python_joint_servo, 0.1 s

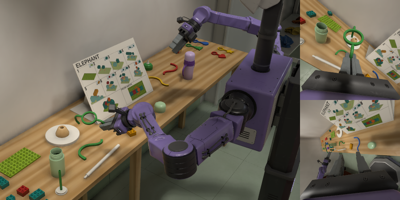R joints 115 83 78 113 105 70 18, 501 -254 312, 36 65 -67, -5 -70 -71, 38. L joints 93 83 74 132 13 56 81, 543 289 183, 83 -5 -55, 17 -92 34, 7. Torso joints 688. Base. Camera -182 1403 1120, 37 -77 -52, -89 -46 4
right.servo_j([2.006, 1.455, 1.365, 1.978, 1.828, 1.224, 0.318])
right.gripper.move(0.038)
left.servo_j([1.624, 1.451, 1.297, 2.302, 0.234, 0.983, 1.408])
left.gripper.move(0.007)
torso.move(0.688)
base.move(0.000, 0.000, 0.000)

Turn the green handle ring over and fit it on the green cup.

right.servo_j([2.021, 1.483, 1.366, 2.046, 1.729, 1.160, -0.043])
left.servo_j([1.657, 1.421, 1.260, 2.221, 0.171, 1.241, 1.217])
left.gripper.move(0.000)
